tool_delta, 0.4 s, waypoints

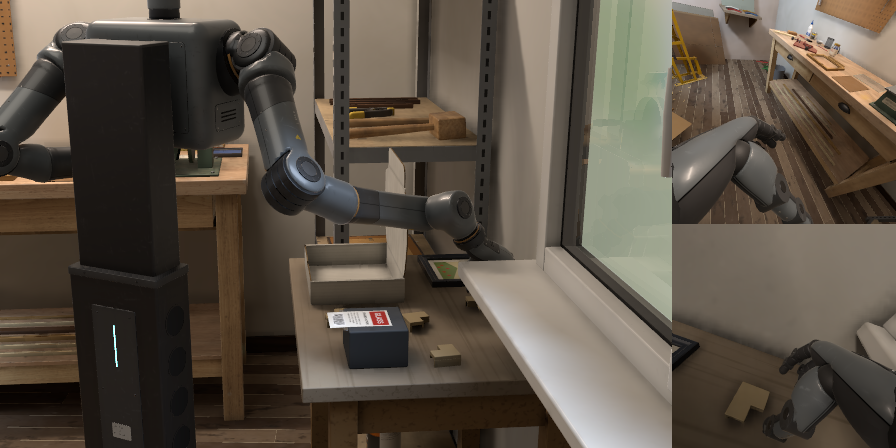R 321 635 1752, -4 96 29, 100 6 -6, 41, tips 17 7 124, 27 86 125, 6 44 75, -13 40 67. L -508 510 2173, 32 68 66, 94 -30 -15, 96, tips 17 13 122, 29 -106 123, 6 -107 125, -18 -107 121. Base. Camera 699, 0 27 96, 100 0 0

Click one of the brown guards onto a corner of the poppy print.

R510499526500500498485t500511500i499486500m500500500r500500500 L500500500
